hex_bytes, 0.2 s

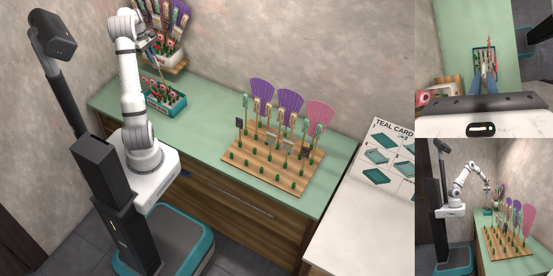R -330 1264 1518, 27 94 -20, -60 1 -80, 12. Base. Camera 1566, -4 78 63, 100 5 0

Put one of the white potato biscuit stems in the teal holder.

5BB7FC7718028397FFEBC800800800
